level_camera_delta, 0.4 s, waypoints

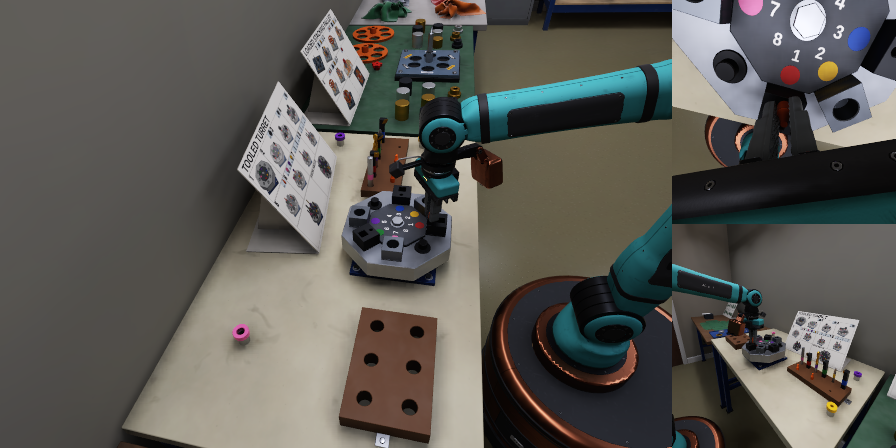R 169 638 683, 0 100 0, -29 0 96, 12. Camera 1573, -5 69 72, 100 7 0

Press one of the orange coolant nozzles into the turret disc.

R500504500500500500488
